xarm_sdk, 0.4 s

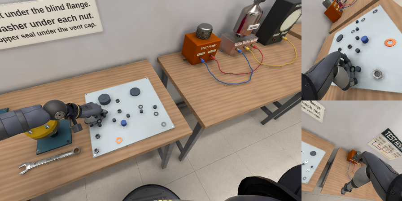R 479 -292 509, 0 0 -100, 100 0 0, 96, tips 15 -12 123, 21 106 124, 4 106 125, -13 107 122, -28 104 102. L 500 178 -2, 0 0 -100, -58 81 0, 9, tips 18 -30 107, 18 -63 108, 6 -44 66, -10 -40 59, -21 -40 54. Camera 124 -13 602, 60 -10 -79, -17 -99 0
right.set_servo_cartesian([478.8, -292.2, 508.7, -180.0, 0.0, 90.0])
right.set_gripper_position(850)
right.move_thumb(14.9, -12.0, 123.1)
right.move_index(21.1, 105.6, 124.2)
right.move_middle(3.9, 106.3, 125.3)
right.move_ring(-12.5, 106.7, 121.6)
right.move_little(-28.1, 104.4, 102.2)
left.set_servo_cartesian([499.8, 178.3, -2.0, -179.9, 0.1, -144.2])
left.set_gripper_position(77)
left.move_thumb(17.7, -29.6, 106.7)
left.move_index(18.0, -62.9, 108.2)
left.move_middle(6.1, -43.7, 66.4)
left.move_ring(-9.7, -39.8, 59.4)
left.move_little(-20.9, -40.2, 53.6)

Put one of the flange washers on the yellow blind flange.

right.set_servo_cartesian([478.7, -292.4, 508.8, -180.0, 0.0, 89.9])
left.set_servo_cartesian([525.4, 211.7, 36.0, -180.0, 0.1, -150.8])
left.set_gripper_position(0)
left.move_thumb(17.6, -32.8, 104.6)
left.move_index(18.9, -57.3, 105.9)
left.move_middle(6.1, -44.7, 65.1)
left.move_ring(-9.7, -42.5, 57.1)
left.move_little(-21.2, -40.7, 52.1)
